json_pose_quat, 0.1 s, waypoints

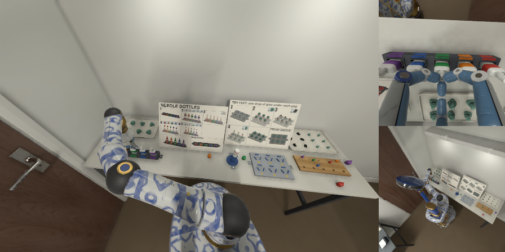R 511 390 866, -1 0 -100, 72 70 -1, 9, tips 0 -12 132, 11 6 132, -11 6 132. Base. Camera 17 134 1508, 67 -14 -73, -20 -98 0
{"arm": {"position": [0.511, 0.390, 0.866], "rotation": [0.006, -0.388, -0.922, 0.000], "gripper": 0.009, "thumb": [0.000, -0.012, 0.132], "index": [0.011, 0.006, 0.132], "middle": [-0.011, 0.006, 0.132]}, "base": [0.000, 0.000, 0.000]}

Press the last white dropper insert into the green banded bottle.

{"arm": {"position": [0.511, 0.390, 0.855], "rotation": [0.007, -0.388, -0.922, 0.001], "gripper": 0.008, "thumb": [0.000, 0.007, 0.116], "index": [-0.013, -0.009, 0.108], "middle": [0.013, -0.008, 0.107]}}
